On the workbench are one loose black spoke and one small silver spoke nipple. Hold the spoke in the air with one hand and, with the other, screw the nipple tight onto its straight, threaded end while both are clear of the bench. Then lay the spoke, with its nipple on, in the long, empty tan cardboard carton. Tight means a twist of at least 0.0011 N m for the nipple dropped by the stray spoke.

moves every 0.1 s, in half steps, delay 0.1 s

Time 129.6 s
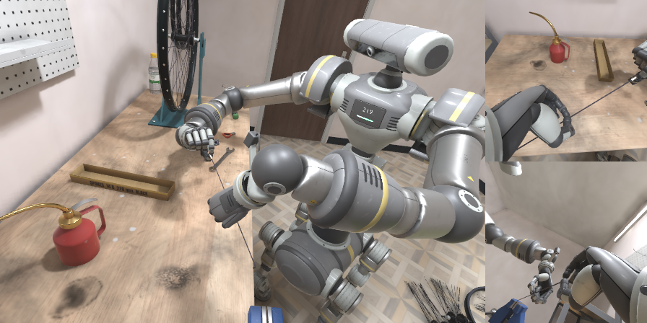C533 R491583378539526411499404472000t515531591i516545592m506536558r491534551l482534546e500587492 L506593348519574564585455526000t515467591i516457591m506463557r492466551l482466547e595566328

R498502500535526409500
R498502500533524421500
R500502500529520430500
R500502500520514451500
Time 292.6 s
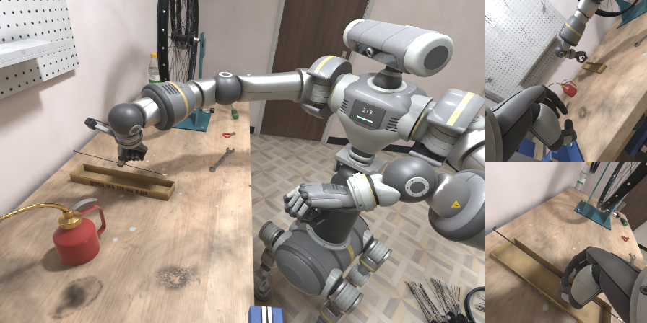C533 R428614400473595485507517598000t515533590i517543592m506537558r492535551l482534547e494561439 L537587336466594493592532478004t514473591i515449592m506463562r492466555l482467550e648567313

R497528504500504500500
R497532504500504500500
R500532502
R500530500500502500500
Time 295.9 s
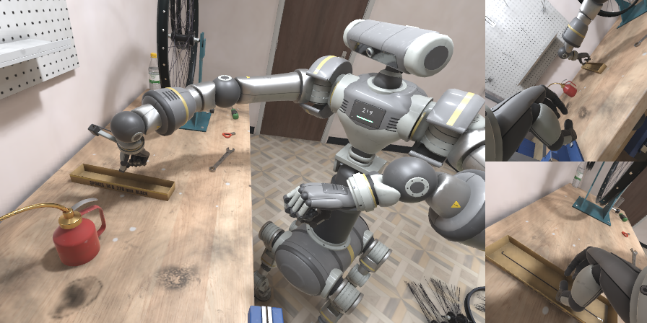C533 R430617402472595485510518598003t514528591i515551592m505537562r492534555l483533550e494563440 L537587336466594494592532478004t514473591i515449592m506463562r492466555l482467550e648567313

R560448527496500507500
R572444527496500507500e491466590
R577440531496500507500e497450581
R575442530496500507500e504442568
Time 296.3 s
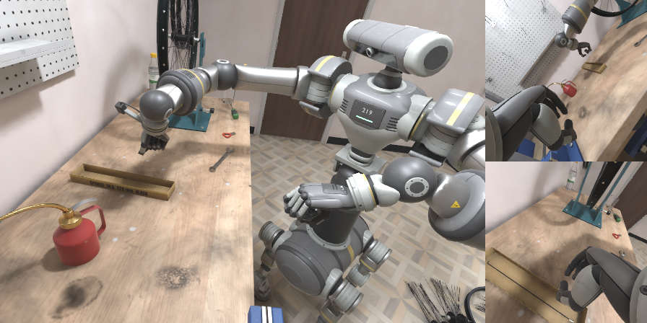C533 R443604408466592483509521597003t514528591i515551592m505537562r492534555l483533550e490557460 L537587336466594494592532478004t514473591i515449592m506463562r492466555l482467550e648567313

R568450527496500507500e507442555
R551464519499500506500e507454536
R534478513500500502500e506470522
R515488505e504482509
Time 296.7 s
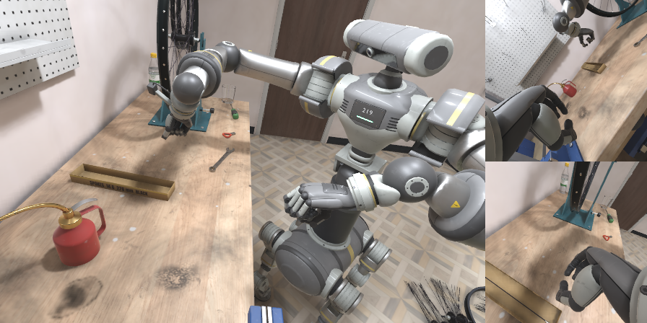C533 R456594414461590481507524597003t514528591i515551592m505537562r492534555l483533550e490545473 L537587336466594494592532478004t514473591i515449592m506463562r492466555l482467550e648567313

R505494503
hold
hold
hold
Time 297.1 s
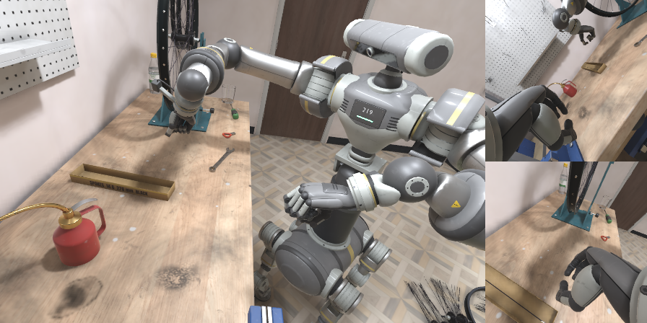C533 R458593415461590481507524597003t514528591i515551592m505537562r492534555l483533550e491543475 L537587336466594493592532478004t514473591i515449592m506463562r492466555l482467550e648567313

hold
hold
hold
hold
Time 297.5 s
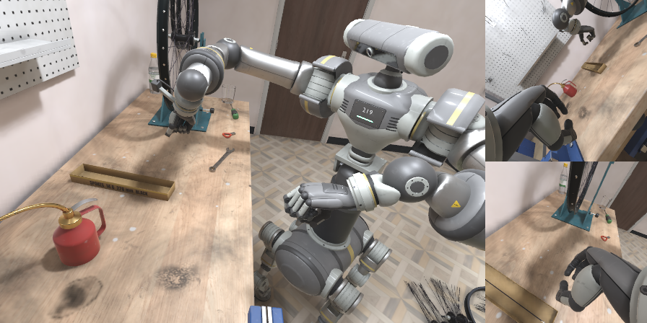C533 R458593415461590481507524597003t514528591i515551592m505537562r492534555l483533550e491543475 L537587336466594493592532478004t514473591i515449592m506463562r492466555l482467550e648567313

hold
hold
hold
hold
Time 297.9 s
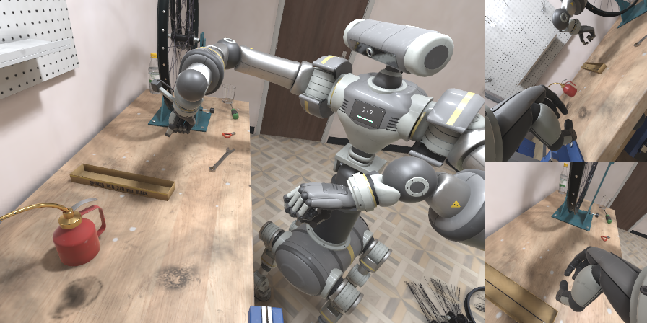C533 R458593415461590481507524597003t514528591i515551592m505537562r492534555l483533550e491543474 L537587336466594493592532478004t514473591i515449592m506463562r492466555l482467550e648567313

hold
hold
hold
hold
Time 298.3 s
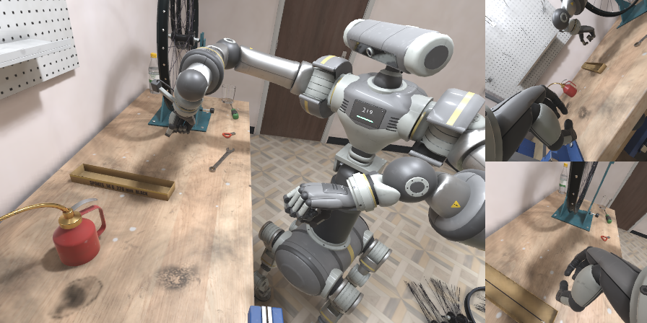C533 R457593414461590481507524597003t514528591i515551592m505537562r492534555l483533550e491543474 L537587336466594493592532478004t514473591i515449592m506463562r492466555l482467550e648567313

done
